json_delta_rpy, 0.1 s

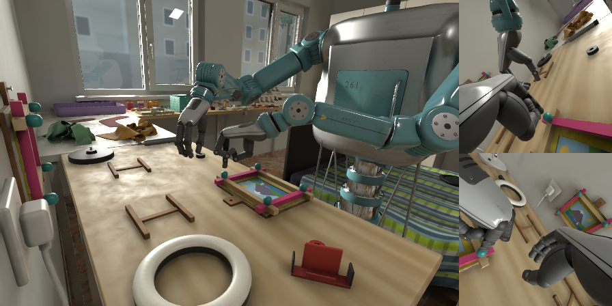R 626 -197 88, 0 0 -100, 92 39 0, 26, tips 16 26 124, 23 67 125, 7 67 125. L 573 -121 64, 21 -23 -95, -65 70 -31, 0, tips 21 -44 80, 17 -48 125, 6 -44 74. Base. Camera 923 337 275, -59 -75 -30, -79 61 4

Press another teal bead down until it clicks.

{"left": {"position": {"x": -0.3, "y": -0.6, "z": -3.8}}}
